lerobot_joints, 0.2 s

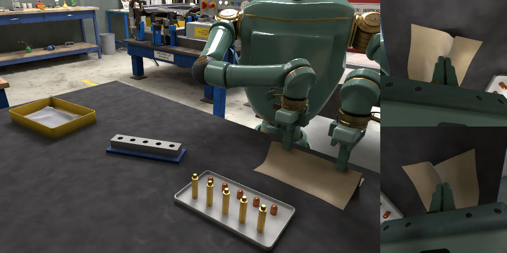R joints 84 2 -80 88 110 -120 54, 475 58 66, 0 1 -100, -94 35 0, 2. L joints 68 36 -54 102 113 -137 -7, 529 199 66, 1 1 -100, 94 -35 0, 2. Torso joints 194. Base. Camera 1264 83 486, -83 -35 -44, -39 92 0
{"right_j1.pos": 84.4, "right_j2.pos": 2.2, "right_j3.pos": -79.7, "right_j4.pos": 88.0, "right_j5.pos": 109.5, "right_j6.pos": -120.4, "right_j7.pos": 53.9, "right_grip.pos": 2, "left_j1.pos": 68.2, "left_j2.pos": 35.6, "left_j3.pos": -53.5, "left_j4.pos": 102.2, "left_j5.pos": 113.5, "left_j6.pos": -136.6, "left_j7.pos": -6.5, "left_grip.pos": 2, "t1.pos": 194.4, "forward.pos": 0.0, "left.pos": 0.0, "turn_left.pos": 0.0}

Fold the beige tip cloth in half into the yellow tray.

{"right_j1.pos": 89.3, "right_j2.pos": 2.3, "right_j3.pos": -79.6, "right_j4.pos": 89.1, "right_j5.pos": 115.7, "right_j6.pos": -122.2, "right_j7.pos": 56.7, "right_grip.pos": 2, "left_j1.pos": 74.4, "left_j2.pos": 37.1, "left_j3.pos": -56.5, "left_j4.pos": 103.4, "left_j5.pos": 120.8, "left_j6.pos": -138.3, "left_j7.pos": -2.5, "left_grip.pos": 3, "t1.pos": 194.5, "forward.pos": 0.0, "left.pos": 0.1, "turn_left.pos": 0.0}
